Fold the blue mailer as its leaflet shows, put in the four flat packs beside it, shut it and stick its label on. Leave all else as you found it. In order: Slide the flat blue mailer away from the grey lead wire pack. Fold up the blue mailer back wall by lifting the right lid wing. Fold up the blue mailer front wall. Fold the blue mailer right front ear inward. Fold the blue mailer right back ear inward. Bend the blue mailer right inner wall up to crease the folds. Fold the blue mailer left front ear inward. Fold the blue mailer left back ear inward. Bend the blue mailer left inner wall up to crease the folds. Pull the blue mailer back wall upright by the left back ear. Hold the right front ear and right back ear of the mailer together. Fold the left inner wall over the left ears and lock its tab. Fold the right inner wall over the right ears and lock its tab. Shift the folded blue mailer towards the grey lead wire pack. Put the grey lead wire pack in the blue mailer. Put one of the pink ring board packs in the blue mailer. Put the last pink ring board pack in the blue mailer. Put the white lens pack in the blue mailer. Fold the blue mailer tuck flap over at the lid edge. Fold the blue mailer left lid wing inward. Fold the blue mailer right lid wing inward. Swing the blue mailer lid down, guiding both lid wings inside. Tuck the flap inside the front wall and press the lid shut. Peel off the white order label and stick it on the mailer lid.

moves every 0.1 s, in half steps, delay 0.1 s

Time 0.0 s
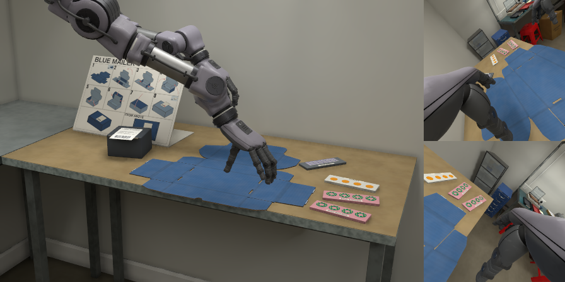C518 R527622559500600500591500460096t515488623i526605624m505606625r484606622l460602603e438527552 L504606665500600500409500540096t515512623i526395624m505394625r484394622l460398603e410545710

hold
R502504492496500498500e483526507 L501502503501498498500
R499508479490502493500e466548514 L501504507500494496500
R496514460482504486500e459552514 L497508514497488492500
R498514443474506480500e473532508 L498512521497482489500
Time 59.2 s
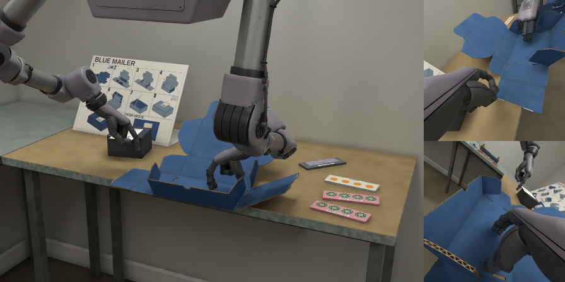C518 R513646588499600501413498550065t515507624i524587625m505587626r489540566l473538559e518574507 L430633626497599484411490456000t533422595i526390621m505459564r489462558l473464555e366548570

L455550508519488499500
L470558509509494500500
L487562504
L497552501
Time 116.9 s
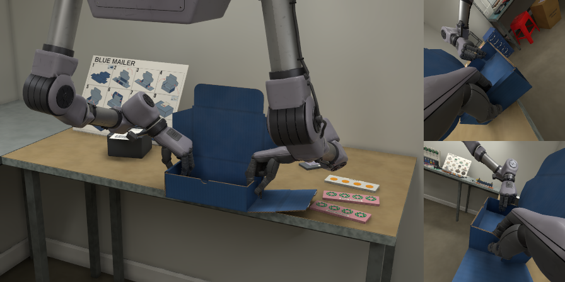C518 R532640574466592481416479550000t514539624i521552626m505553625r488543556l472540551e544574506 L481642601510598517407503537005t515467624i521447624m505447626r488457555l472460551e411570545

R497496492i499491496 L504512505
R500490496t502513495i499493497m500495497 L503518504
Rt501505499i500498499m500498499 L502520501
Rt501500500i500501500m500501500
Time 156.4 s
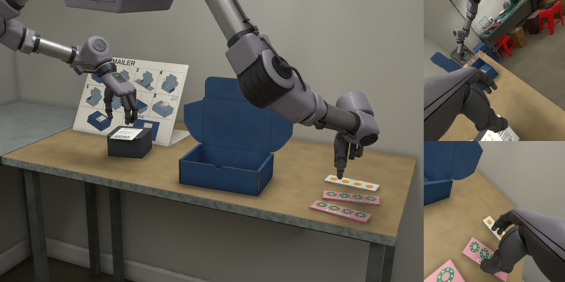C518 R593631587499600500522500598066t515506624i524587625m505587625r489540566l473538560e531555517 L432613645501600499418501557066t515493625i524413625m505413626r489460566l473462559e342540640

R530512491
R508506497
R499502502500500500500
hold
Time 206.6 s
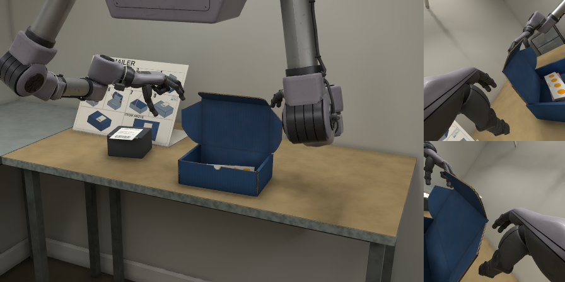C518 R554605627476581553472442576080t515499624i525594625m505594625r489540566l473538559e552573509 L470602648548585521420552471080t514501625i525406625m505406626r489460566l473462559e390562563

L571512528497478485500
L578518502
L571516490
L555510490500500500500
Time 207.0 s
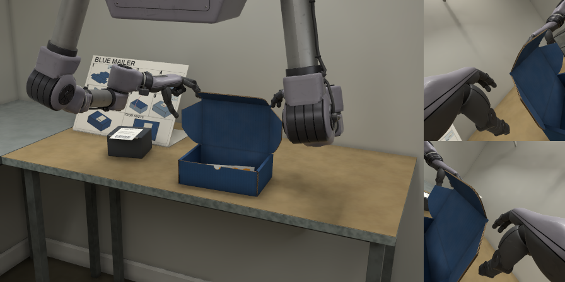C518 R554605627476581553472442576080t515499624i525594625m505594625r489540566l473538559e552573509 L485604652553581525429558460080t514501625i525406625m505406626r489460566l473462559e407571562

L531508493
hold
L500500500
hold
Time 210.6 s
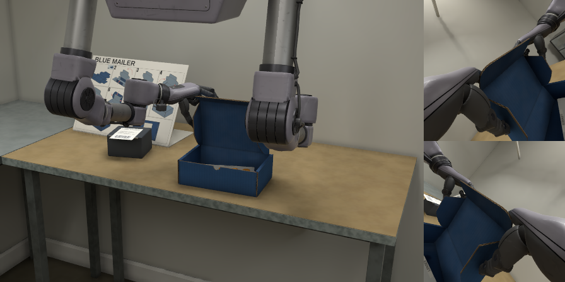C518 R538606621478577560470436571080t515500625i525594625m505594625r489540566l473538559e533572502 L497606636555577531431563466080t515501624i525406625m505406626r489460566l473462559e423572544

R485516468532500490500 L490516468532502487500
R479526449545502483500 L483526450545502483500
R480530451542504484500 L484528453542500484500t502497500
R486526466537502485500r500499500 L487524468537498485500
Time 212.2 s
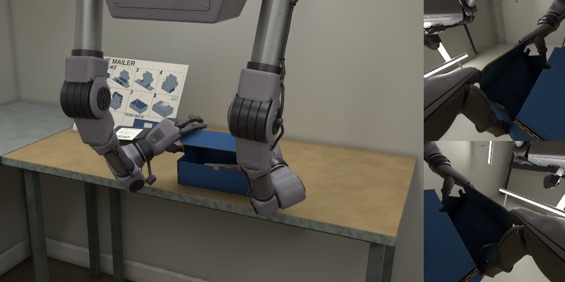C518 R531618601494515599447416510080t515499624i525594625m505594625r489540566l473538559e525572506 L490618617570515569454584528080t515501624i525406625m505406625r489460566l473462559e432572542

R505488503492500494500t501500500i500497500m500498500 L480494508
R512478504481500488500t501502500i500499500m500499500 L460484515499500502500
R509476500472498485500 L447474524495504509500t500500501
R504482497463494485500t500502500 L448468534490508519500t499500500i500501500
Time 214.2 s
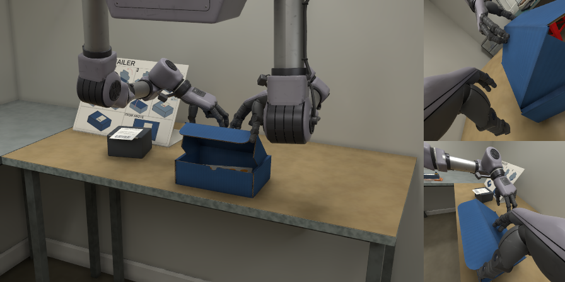C518 R524609598463590478459506591089t514495624i525599626m505597626r489540566l473538559e542574510 L501623647519598511406515530080t515501625i525406625m505406625r489460566l473462559e431575582

R480500512487516504500t501510502i500497501m500497500r500501499l500500499 L554536497483512532500
R479502509495514502500t501520502i499492502m500492500r500500497l500500498 L544534494490508519500
R479504509500512500500t502530501i499487502m500487499l500500497 L531528493
R480506508504512500500t502527500i499488501m500488499r500500497 L514518494
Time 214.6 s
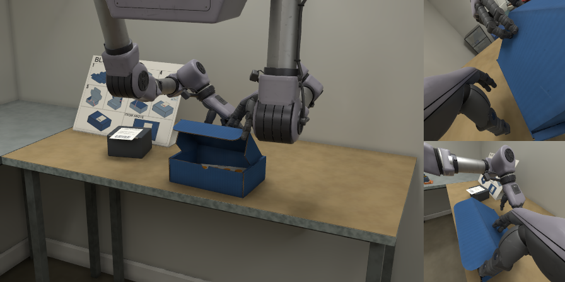C518 R520609601459588475469512594078t514502625i525596627m505593625r489540564l473538558e537575513 L511630646500600500407500536080t515501625i525406625m505406625r489460566l473462559e448572592

R480506508504512500500t502520498i499489500m500491499r500500497l500500498
R486504506503508499500t501510498i499491499m500494500r500500497l500500498
R491504504t501506498i499490498m500493500r500500497l500500498
Rt501501499i499493499m500495500r500501497l500500498 L499500502
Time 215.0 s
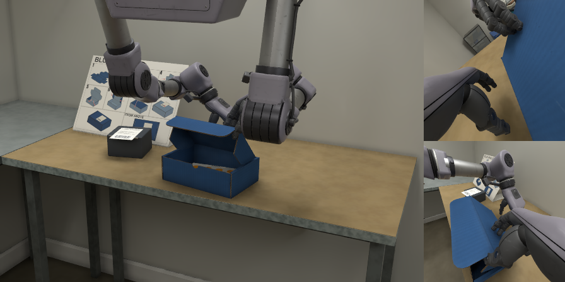C518 R517610602457588481476510597052t515519624i524587627m505583625r489540561l473538555e531574511 L512632645500600500407500536080t515501625i525406625m505406625r489460566l473462559e449572592

Rt501499500i500496499m500498500l500501498
Rt500498500i500498500m500499500
Rt500498500i500499500r500501500l500501499
Rt500498500m500501500r500501501l500501501
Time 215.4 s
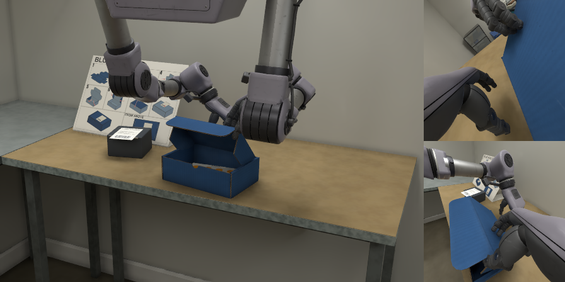C518 R517610603457588481476509597054t515515624i524585625m505581625r488541558l473538553e531574511 L512632646500600500407500536080t515501625i525406625m505406625r489460566l473462559e449572592

Ri500501500r500500503l500500502 L498502499 B500501499
Rt501501500i500498500m500499501r500499503l500500503 L498502499500498500500 B500502497
R498502499500498500500t501501500r500499503l500499503 L496500500 B500503494
R500502500500496500500r500499503 L494500499500496500500 B500504492
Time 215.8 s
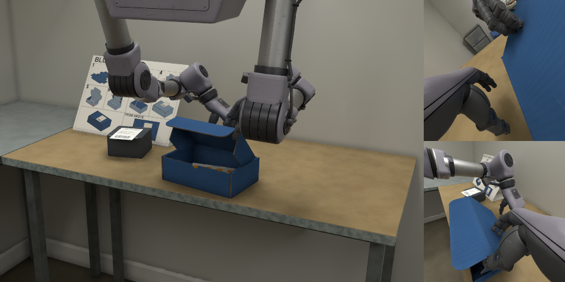C518 R517610603457588481476510597055t515513624i524585625m505582625r489541561l473539555e530574511 L512632646500600500407500536080t515501625i525406625m505406625r489460566l473462559e449572592

R500502500500494500500 L494500499500496500500 B500505490
R500502500498494499500l500500501 L494500499500494500500 B500506489
R500502500498494499500t500500501r500500501 L493500501500494500500 B500507487
R500502500498494499500l500500501 L491500500500494500500 B501507485
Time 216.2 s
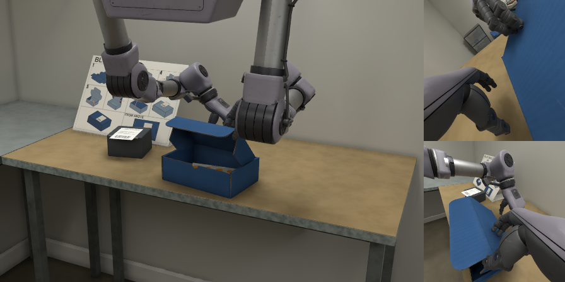C518 R517610603457588481476509597055t515513624i524584625m505581625r489540563l473538557e529574512 L512632646500600500407500536080t515501625i525406625m505406625r489460566l473462559e447572593

R500502500499494502500 L491500500500494500500 B501508483
R500502500499492502500t500501500r500500501 L491500500500494500500 B500509482
R501500503498492499500t500501499 L489500499500492500500 B500510481
R499500502498492499500 L488500498500492500500 B500511479
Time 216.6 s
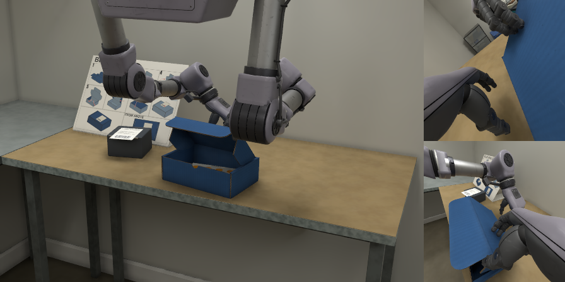C518 R517610602457588480476509596055t515513625i524584625m505582626r489540564l473538558e526574512 L512632646500600500407500536080t515501625i525406625m505406625r489460566l473462559e445573595

R501500503500490500500 L488500501500490500500 B501512478
R501500503500490500500 L488500501500490500500 B500512477
R501500503500490500500 L485502499500490500500 B500512476
R499502502500490500500t500501500 L487500500500492500500 B500512476
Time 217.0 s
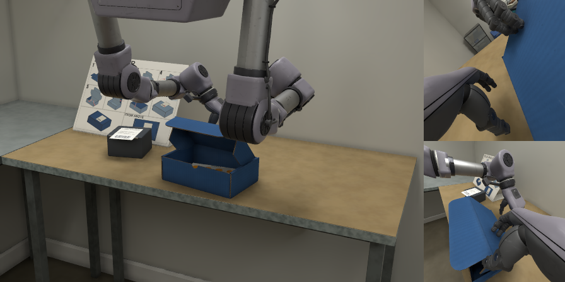C518 R517610603457588480476510597055t515513624i524583625m505581626r489540565l473538558e521575514 L512632646500600500407500536080t515501625i525406625m505406625r489460566l473462559e441574597

R500502500500490500500 L487500500500490500500 B501513475
R501500503500490500500t500490501i501507500m500510500 L487500500500490500500 B501513474
R501500503498490499500t500501500i500499500m500499500l500500501 L485500499500490500500 B501513475
R503500504498490499500t500498500i500503500m500502500r500500501l500500502 L488500501500490500500 B500513475
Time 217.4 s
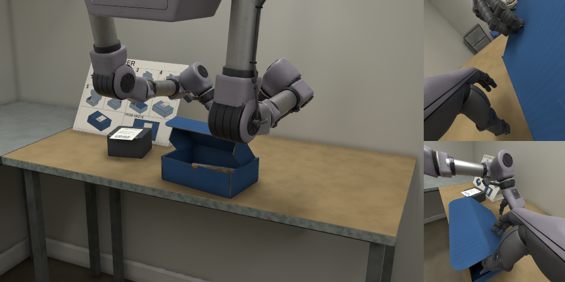C518 R517610602457588481476509597063t515509625i524586626m505585626r489540565l473538558e516575516 L512632646500600500407500536080t515501625i525406625m505406625r489460566l473462559e438574600

R501500503500490500500t500499500i500499500m500501500 L487500500500490500500 B500513475
R498500499500502500500t500493500i500504500m500507500r500500501 L500500500500502500500 B500498503
Rt500490500i501508500m500510500
Rt500490500i501511500m500509500
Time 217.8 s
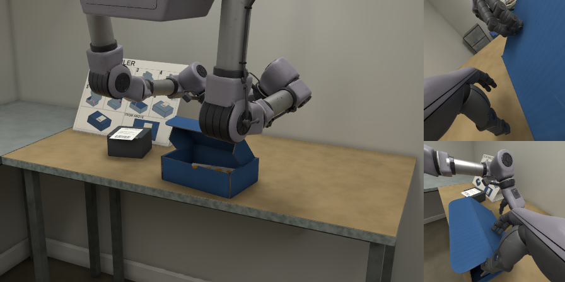C518 R516610603457588481476510597068t515505625i524588626m505588626r489540566l473538560e512576518 L511632647500600501407500536080t515501625i525406625m505406625r489460566l473462559e435575603

Rt500493500i501507500 L501500498
Rt500497500
Ri500499500
hold
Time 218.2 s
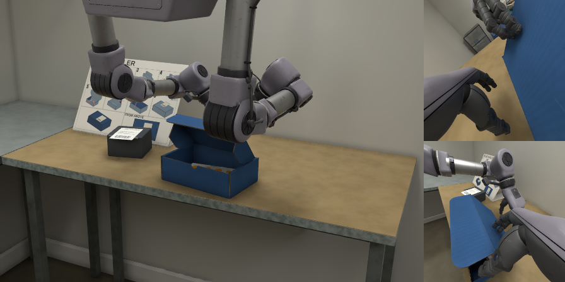C518 R516610603457588480476510597084t515497625i525597626m505595626r489540566l473538560e513576517 L512632646500600500407500536080t515501625i525406625m505406625r489460566l473462559e436575602

R500500500
Ri500499500
Ri500499500
hold
Ri500498500
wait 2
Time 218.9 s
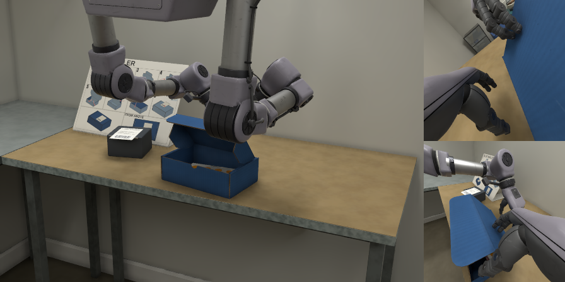C518 R517610603457588480476510597083t515498625i525595625m505595626r489540566l473538560e513576517 L512632646500600500407500536080t515501625i525406625m505406625r489460566l473462559e436575602

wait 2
B500501498
R500500500500498500500 L497500501500498500500 B500502495
R500500500500496500500 L496500500500496500500 B500504492
R502500501500494500500 L492500498500494500500 B500506489
R501500503500494500500 L491500500500494500500 B500508485
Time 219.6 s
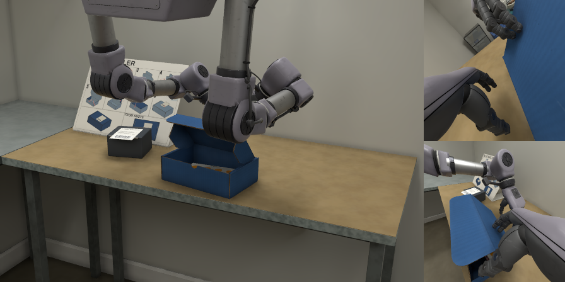C518 R517610602457588480476510597083t515498625i525595625m505595626r489540566l473538560e513576518 L512632646500600500407500536080t515501625i525406625m505406625r489460566l473462559e436575602

R501500503500494500500 L490500502500494500500 B500509482
R499500502500492500500 L490500502500492500500 B500510480
R500500500500490500500 L489500499500492500500 B501511478
R502502501500490500500i500501500 L488500498500490500500 B501512477
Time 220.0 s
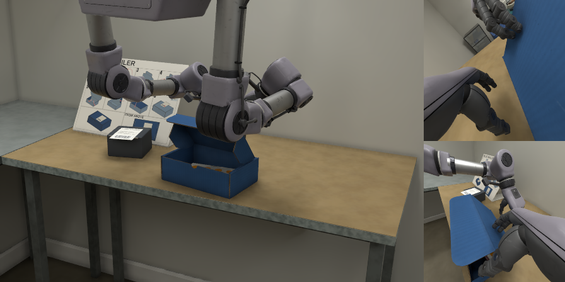C518 R517610602457588481476510597083t515498625i525595625m505595626r489540566l473538560e509576519 L512632646500600500407500536080t515501625i525406625m505406625r489460566l473462559e433575605

R503500504500490500500i500500501 L488500501500490500500 B500512476
R501500503498492499500i500500501 L487500500500492500500 B500511477
R500500500498492499500i500499500 L488500498500492500500 B500511477
R502502501500492500500 L488500501500492500500 B501511479
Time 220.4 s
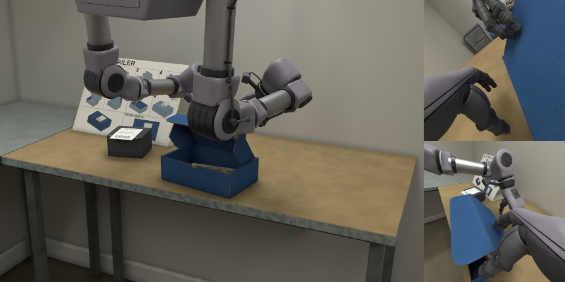C518 R517610602457588480477510597084t515498625i525596626m505595626r489540566l473538560e505576522 L512632645500600500407500537080t515501625i525406625m505406625r489460566l473462559e430576608

R502502501500492500500 L491500500500492500500 B500510481
R502500501500494500500 L491500500500494500500 B500508484
R500500500500494500500 L494500499500494500500 B500506487
R500500500 B500505490
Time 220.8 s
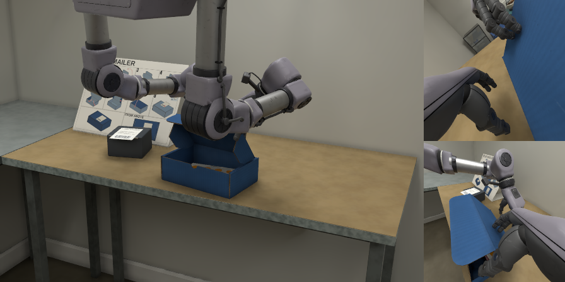C518 R517610602457588481477510597083t515498625i525596625m505595626r489540566l473538560e501576524 L512632645500600500407500536080t515501625i525406625m505406625r489460566l473462559e427576612

L497500501500498500500 B500504493
R500500500500498500500
Ri500498500
L501500498
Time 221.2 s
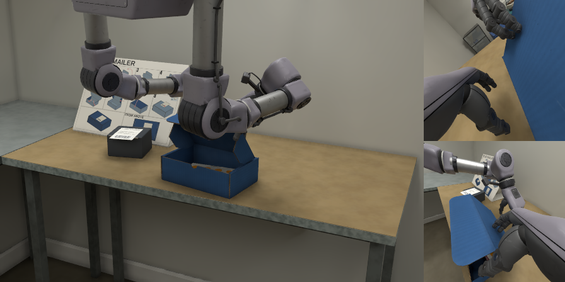C518 R517610602457588481477510597083t515498625i525596625m505595626r489540566l473538560e500576525 L512632646500600501407500537080t515501625i525406625m505406625r489460566l473462559e426576613

hold
hold
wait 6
R501498498490494502500t500499500i500501501m500501500 L502500496500502500500
R503498495483488502500t500498500i500502501m500502500 L503500495500504500500
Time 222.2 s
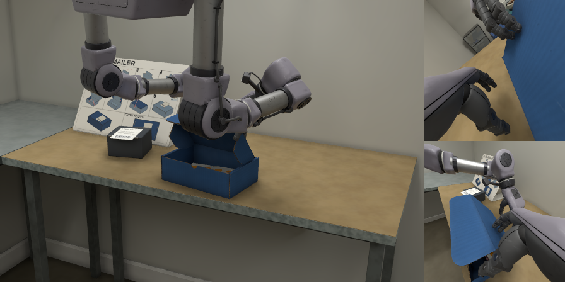C518 R517610602457588480476510597083t515498625i525595625m505595626r489540566l473538560e500576525 L512632645500600500407500537080t515501625i525406625m505406625r489460566l473462559e426576613

R503496495482488504500i500502501m500503500 L505500491500508500500
R498498490484492505500t500498500i500502500 L505502487500510500500
R494498490485498503500 L507504483500512500500
R494498490483504502500t500498500i500501500m500502500 L507502483500512500500
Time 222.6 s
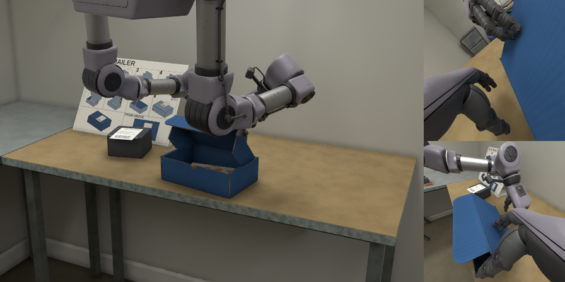C518 R517609600456584467469521593089t515495625i525600626m505599626r489540566l473538560e503576531 L513632643500600501409500542080t515501625i525406625m505406625r489460566l473462559e428576613

R493498492482508504500 L507500486498512499500
R491498491482510504500t501500500i500499500 L505502487498512499500
R488500489488518505500t500505501i500498501m500497500l500500499 L506502485500512500500
R485502490494528503500t500512502i500494501m500493500r500500497l500500497 L506502485500510500500
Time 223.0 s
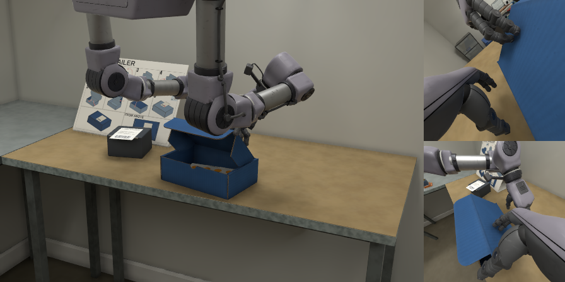C518 R516608599452578461475531592091t515494625i525600626m505601625r489540566l473538560e503576532 L515632640500600500413500550080t515501625i525406625m505406625r489460566l473462559e430576612

R486502488496534503500t500519502i499491501m500489500 L506502485500508500500
R486500493496534503500t501517501r500500497 L503502490499506502500
R487502495501534503500i500496500r500500497l500500498
R488504498507534499500t500508499i500497500m500494500r500500497l500500498 L500500500500502500500
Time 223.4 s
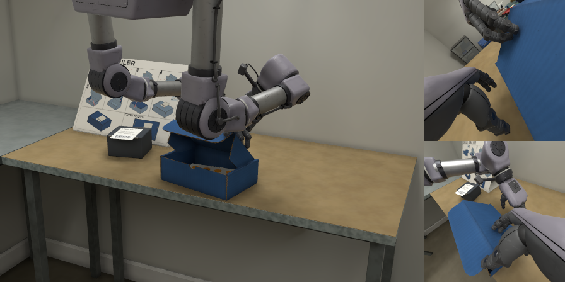C518 R513608598442576471496532594066t515511627i524591627m505593625r489540563l473538557e499576525 L516633638500600500416500554080t515501625i525406625m505406625r489460566l473462559e432576611

R486506497513538498500t500507499i500495500m500494500l500500498
R486506497513536498500t500504499r500501497l500500498
R492506498510524498500t500499499i500498499l500501498
Ri500498499m500496500l500501498
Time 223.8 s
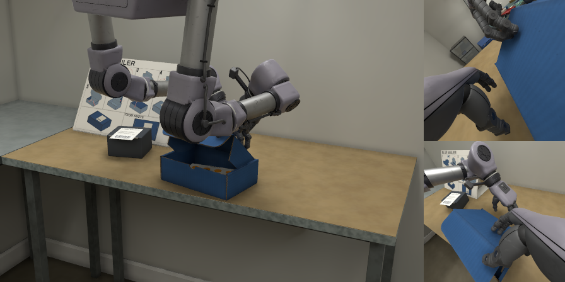C518 R510609598439578492520526595057t516516626i524586627m505588625r488541559l473538554e491575515 L516633638500600500416500555080t515501625i525406625m505406625r489460566l473462559e432576611

Rt500499499i500497499m500495500r500501499
hold
R498500499i500498499r500500501l500500501
Ri500498500m500496500r500500502
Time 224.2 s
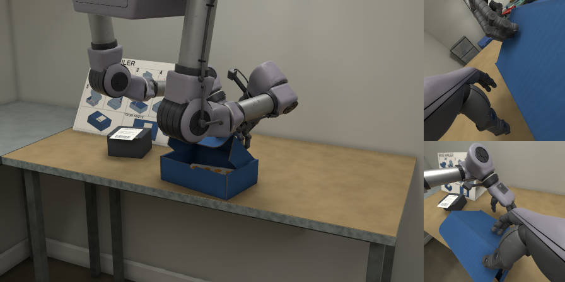C518 R510609598439579494522524595056t516514625i524583626m505585625r488542558l473539553e490574513 L516633638500600500416500555080t515501625i525406625m505406625r489460566l473462559e432576611

Rt499500500i500499500r500499503l500500502
R500504500502498505500r500499503l500499502 L501504494
R501506498503498506500t499498500i500501500m500498500r500499505l500499504 L500508487
R502508496505500503500t500497500m500499500r500499505l500499504 L499514479
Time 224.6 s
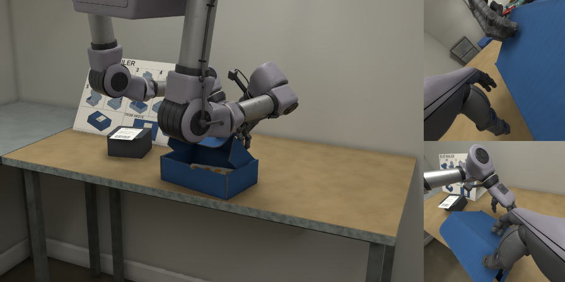C518 R510609598437578494520523595055t515513625i524582626m505583625r489541561l473538555e490574513 L516633637500600500416500555080t515501625i525406625m505406625r489460566l473462559e432576611

R498506495509500496500t499497500l500499504 L497516476
R497508494515500490500r500500502 L493514478
R495510493522500484500l500500501 L494508486
R492514489532500478500 L495504493
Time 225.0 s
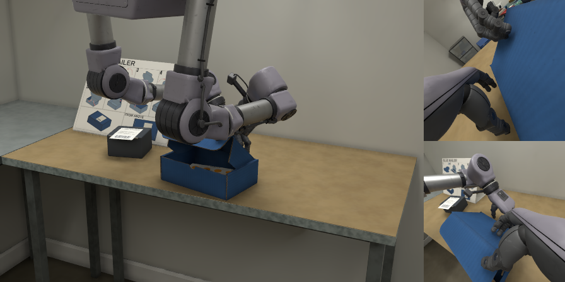C518 R510611598439580499521517596058t516510625i524583626m505583625r489540566l473537559e489574510 L515636633500600500416500555080t515501625i525406625m505406625r489460566l473462559e432576607

R489520487541500474500
R488526485549500471500t498500499
R490530485553498471500t498499500i500499500m500499500
R493532487555496472500t499507500i500497500m500497500
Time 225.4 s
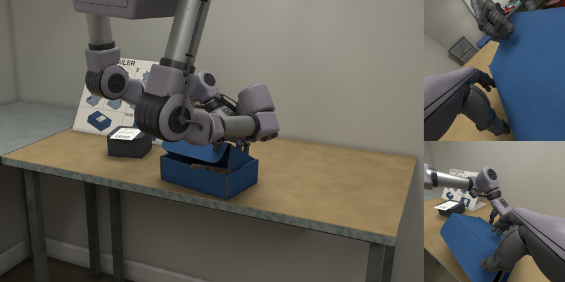C518 R508615596455586525520483596060t516508624i524583626m505583625r489540566l473538559e481569500 L515636632500600500416500555080t515501625i525406625m505406625r489460566l473462559e431576606

R498532490551496475500t499509500i500496500m500496499r500500498l500500498
R501528494542496479500r500500497
R501524498532494485500l500500498
R500522500526494489500r500500498l500501498 Li500499500
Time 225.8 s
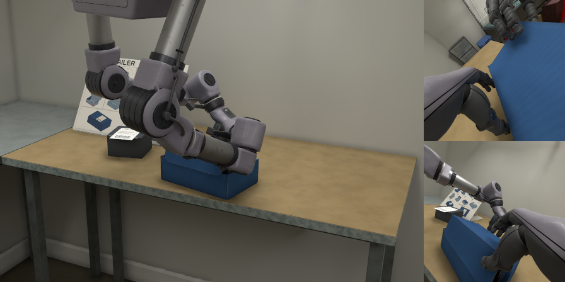C518 R508620594466580550512451586054t517511624i523579626m505579625r489540564l473538558e474566497 L515636633500600500416500555080t515501625i525407625m505406625r489460566l473462559e431576606

R500522500521494491500t497503500i500501500m500501501r500500503l500500502
R498524499520496492500t495504500
R498524499517496493500 Li500498500
R501516503512498495500t494505500
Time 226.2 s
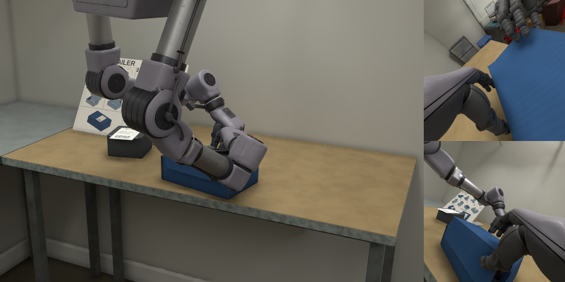C518 R507624593468575558506441580055t519510624i523580626m505580625r489540565l473538559e475567498 L515636633500600500416500554080t515501625i525407626m505406625r489460566l473462559e431576606

R502506505506500497500t493506500
Rt492506500 L499500497
R504502509t491507500 Li500498499
R503502508503500499500t491507499
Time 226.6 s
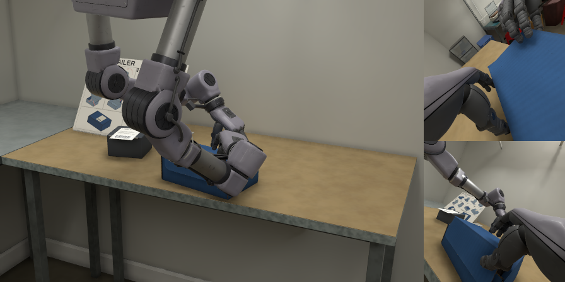C518 R507625592469573561505437578054t518511625i523580626m505580625r489540566l473538560e475567499 L515636633500600500416500554080t515501625i525406626m505406625r489460566l473462559e431576606

R497500501499502502500
R494498495493506505500t491507499
R498492499486508506500t493506499
R502488505478506507500 Li500498500
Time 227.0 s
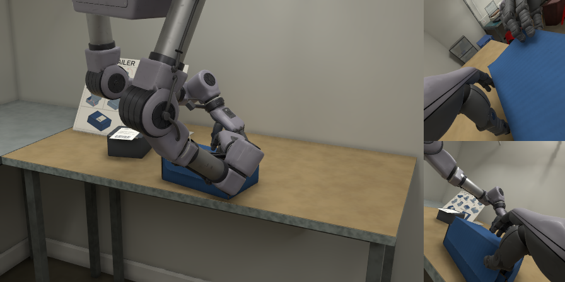C518 R506625591468575558509441580050t511515624i523580626m505580625r489540566l473538560e474566498 L515636633500600500416500554080t515501625i525406625m505406625r489460566l473462559e431576606

R507484513476504508500
R508482515474502511500t499503500
R510482516475502509500t501503500
R510480516477502509500
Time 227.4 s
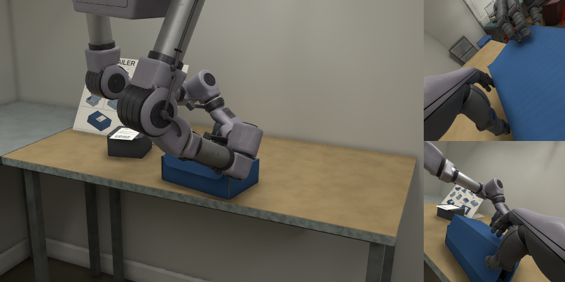C518 R506623593464582545515457589051t510514624i523580626m505580625r489540566l473538560e473565496 L515636633500600500416500554080t515501625i525405625m505406625r489460566l473462559e431576606

R510480515480502508500t502503500 Li500499500
R510480515483502507500t502503500
R510480515485500508500
R510482516485500508500t501504499 Li500500499
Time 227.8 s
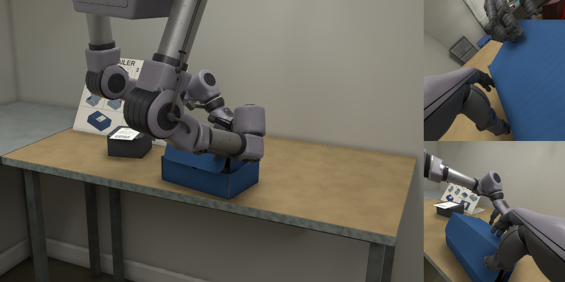C518 R508619595460585533518472594053t513513624i523580626m505580625r489540566l473538560e476567497 L515636633500600500416500554080t515501625i525405626m505406625r489460566l473462559e431576606

R509486514487500507500t501505499
R507490513491500504500t501506499
Li500499500
hold
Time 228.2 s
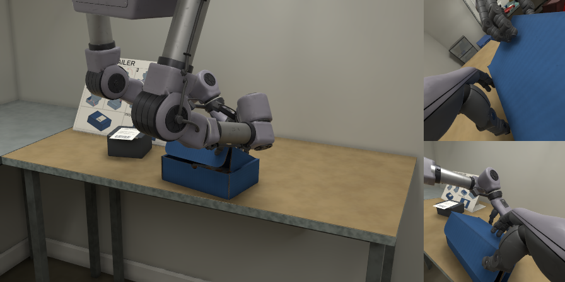C518 R509617596457586526519480596054t515511624i523580626m505580625r489540566l473538560e479569499 L515636633500600500416500554080t515501625i525406625m505406625r489460566l473462559e431576606

Rt500507500
Rt500508500
hold
hold
Rt500508500 Li500498501
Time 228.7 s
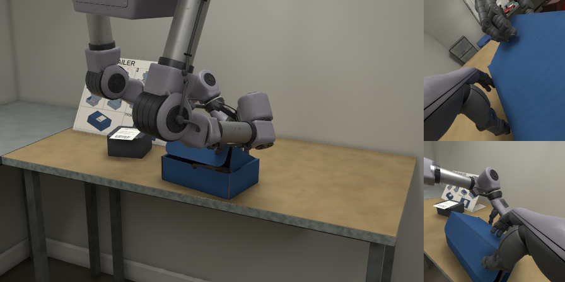C518 R509617596457586526519481596053t515512624i523580626m505580625r489540566l473538560e480569499 L515636633500600500416500554080t515501625i525406625m505406625r489460566l473462559e431576606

R502500505498500504500
R504504509493502505500t499509500 Li500498500
R507506513490502506500
R507506513490500506500
R507504513493500505500 Li500500499
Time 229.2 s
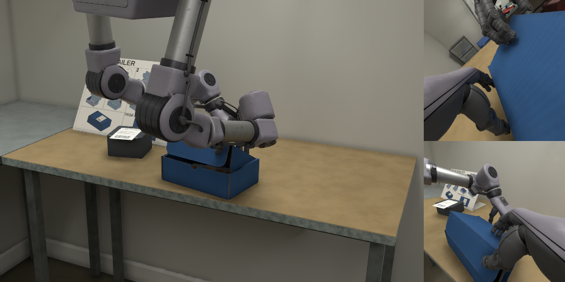C518 R510617597454586522520486597053t515512625i523580626m505580625r489540566l473538560e481570501 L515636633500600500416500554080t515501625i525405626m505406625r489460566l473462559e431576606

R505504512495500502500
R505504512497500501500t499510499
R504504509497500501500 Li500499500
R503504506t499511499
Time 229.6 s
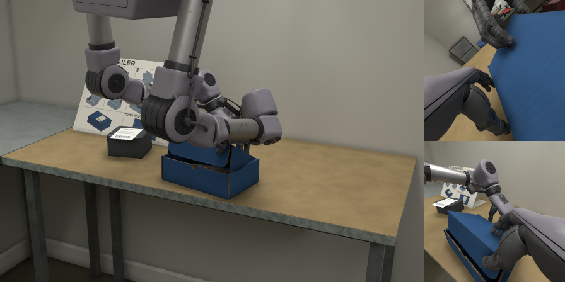C518 R511618598452586518520491598054t515511625i523580626m505580625r489540566l473538560e483571504 L515636633500600500416500554080t515501625i525406625m505406625r489460566l473462559e431576606

R503504506499500502500
Rt499512499
R502502505
Li500499500
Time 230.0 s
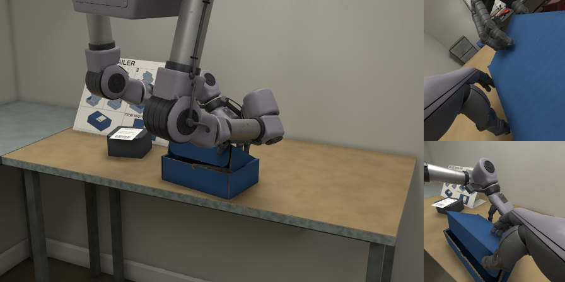C518 R511618599451585517520492598054t515511625i523580626m505581625r489540566l473538560e484571504 L515636633500600500416500554080t515501625i525406625m505406625r489460566l473462559e431576606

Rt499512499
Rt499513499
R499506502504500497500
R496514498510500494500t499513498
R494522495514502491500t499513498
